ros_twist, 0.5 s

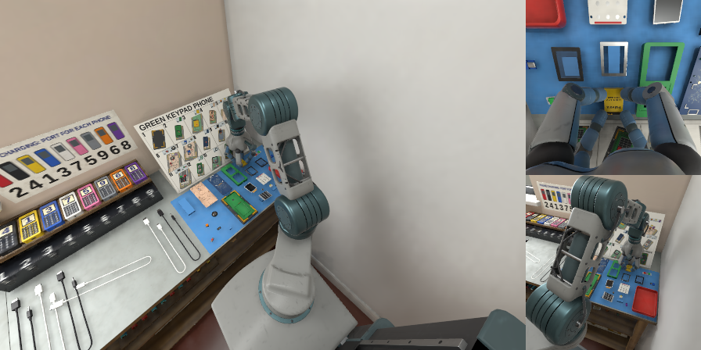R 595 -164 28, 0 0 -100, 58 81 0, 38, tips 0 -28 158, 29 0 158, 0 29 157, -28 0 158. Base. Camera 4 119 666, 54 -37 -76, -57 -82 0

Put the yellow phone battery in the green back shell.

twist: {linear: {x: -0.026, y: 0.013, z: 0.022}, angular: {x: 0.00, y: 0.00, z: 0.00}}
gripper: {position: 0.024}
thumb: {thumb_x: 0.000, thumb_y: 0.000, thumb_z: 0.000}
index: {index_x: 0.000, index_y: 0.000, index_z: 0.000}
middle: {middle_x: 0.000, middle_y: 0.000, middle_z: 0.000}
ring: {ring_x: 0.000, ring_y: 0.000, ring_z: 0.000}
cmd_vel: {linear: {x: 0.000, y: 0.000}, angular: {z: 0.000}}
